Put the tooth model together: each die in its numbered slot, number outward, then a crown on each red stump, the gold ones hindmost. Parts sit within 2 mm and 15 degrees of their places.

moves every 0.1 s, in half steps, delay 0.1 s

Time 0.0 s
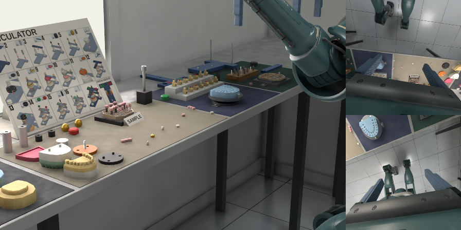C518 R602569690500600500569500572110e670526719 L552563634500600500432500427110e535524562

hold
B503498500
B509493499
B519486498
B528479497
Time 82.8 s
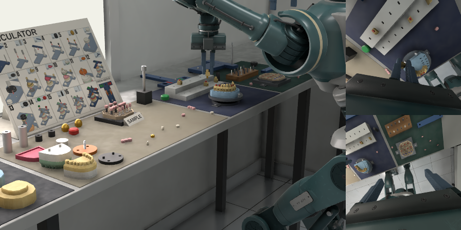C518 R595569748500600500571500570110e663526776 L529617709500600499600500499013e510541639

L541496492500460500500e515474507
L539496494500460500500
L539498494500460498500
L539498494500460498500
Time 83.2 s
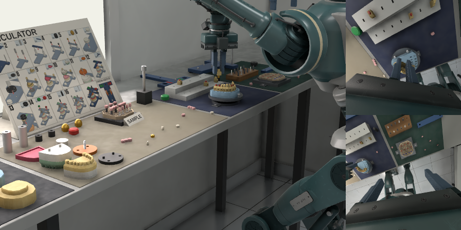C518 R595569748500600500571500570110e663526776 L538616707500600499596500528013e513536641

L537500493500462500500
L531508495500468500500
L527522494500476500500
L516532498500486500500
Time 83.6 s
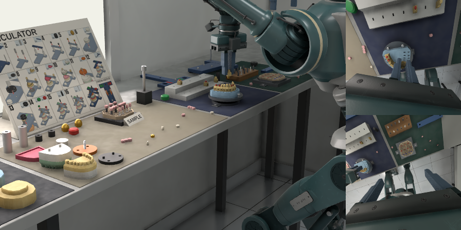C518 R595569748500600500571500570110e663526776 L545617706500600500586500551013e515533643

L506534499
L500522500
L500508500500500500500
hold
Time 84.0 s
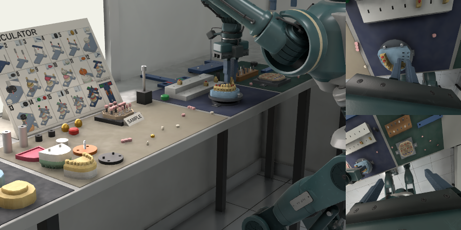C518 R595569748500600500571500570110e663526776 L546623706500600500584500554013e515534646

hold
L500504498
L502508496498500498500
L502510496
L500508498
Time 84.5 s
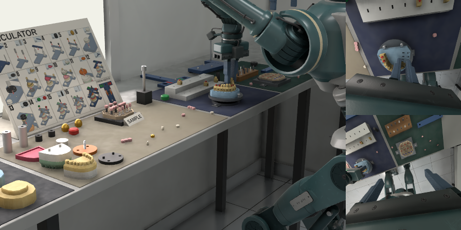C518 R595569748500600500571500570110e663526776 L547624705501600499584500554013e515534647

L500510500
L500512500
L500512500e503498508
L500510500
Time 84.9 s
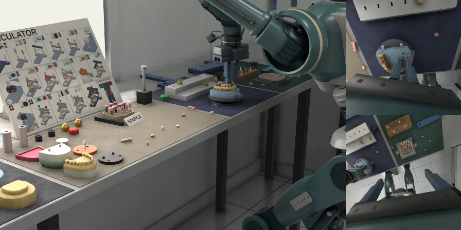C518 R595569748500600500571500570110e663526776 L547626705501600499584500554013e514535648

L500506500
hold
hold
L500504500500500500510
L500504500500500500508
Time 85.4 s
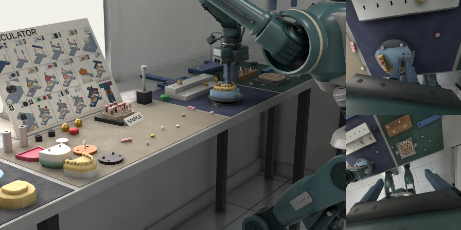C518 R595569748500600500571500570110e663526776 L547627705501600499584500554013e515534648

hold
hold
L500490500
L500472500
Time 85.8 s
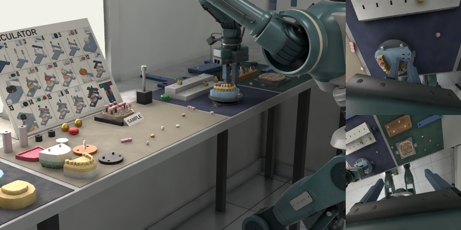C518 R595569748500600500571500570110e663526776 L547627705501600499584500554021e515535649

L500458504500504500500
L499454514500510500500
L496466526500520500500
L492484537500530500500
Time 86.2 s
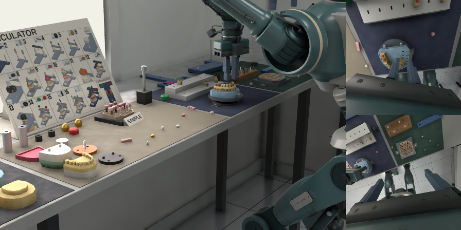C518 R595569748500600500571500570110e663526776 L547620706501600499586500552021e515533646

L492498543500536500500
L492502547500538500500
L492502547500536500500
L492502547500538500500
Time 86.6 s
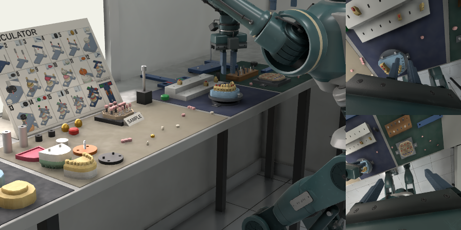C518 R595569748500600500571500570110e663526776 L545618715501600498596500530021e515535652

L492504545502538500500
L492504547502538500500e505512535
L492502547500538500500
L492502547500538500500
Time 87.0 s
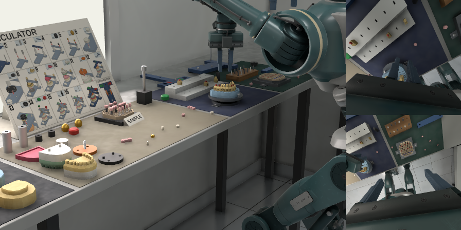C518 R595569748500600500571500570110e663526776 L543619725500600499600500502021e515539660

L492502545502536500500
L492502547502538500500
L492502547500538500500
L492502547500538500500
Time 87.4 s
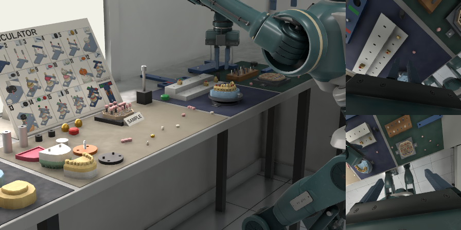C518 R595569748500600500571500570110e663526776 L541619735500600499597500475021e517542668

L492502543502538500500
L492504539502538500500
L495514536500532500500
L495530534500524500500
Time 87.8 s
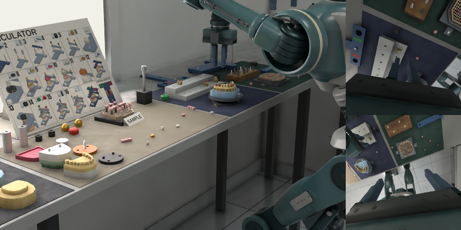C518 R595569748500600500571500570110e663526776 L540620744500600499586500450021e518547675

L496546524502514500500
L497556512
L498552502
L500544500e501514508
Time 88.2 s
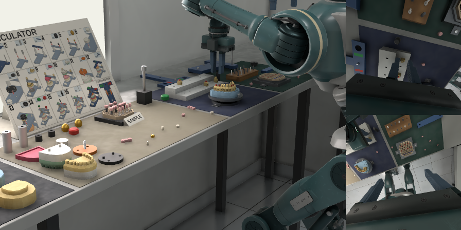C518 R595569748500600500571500570110e663526776 L539628749499600499580500439021e519553680

L500528500
L500512500
hold
hold
